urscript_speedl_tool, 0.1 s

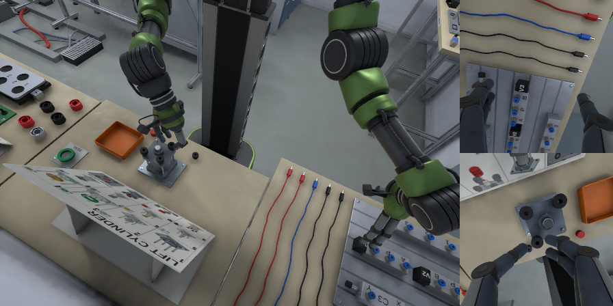R -111 579 427, -5 100 4, -76 -6 64, 26, tips 0 -22 145, 12 22 147, -12 21 147. L 435 586 224, 0 100 0, 36 0 93, 126, tips 0 75 145, 12 -74 147, -12 -74 147. Base. Camera 726, 9 82 56, 99 -10 0

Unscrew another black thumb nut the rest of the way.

speedl(in_tool([0.003, -0.001, -0.012, 0.07, -0.04, 0.77]), a=5) # right
rq_move(230) # right
set_thumb([0.000, 0.000, 0.000]) # right
set_index([0.000, 0.000, 0.000]) # right
set_middle([0.000, 0.000, 0.000]) # right
speedl(in_tool([0.000, 0.000, 0.000, 0.00, 0.00, 0.00]), a=5) # left
rq_move(0) # left
set_thumb([0.000, 0.000, 0.000]) # left
set_index([0.000, 0.000, 0.000]) # left
set_middle([0.000, 0.000, 0.000]) # left
set_base([0.000, 0.000, 0.00])
